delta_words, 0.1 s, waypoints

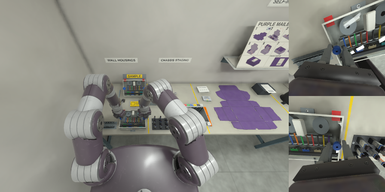R 1 789 393, 0 100 0, 97 0 26, 34. L -191 790 392, 1 100 0, 87 -1 -49, 35. Base. Head 0 52. Camera 850, 0 78 62, 100 0 0

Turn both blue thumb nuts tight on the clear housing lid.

R right 1 down 1 tipaway 0 L right 0 tipaway 0 B499500500 E502500
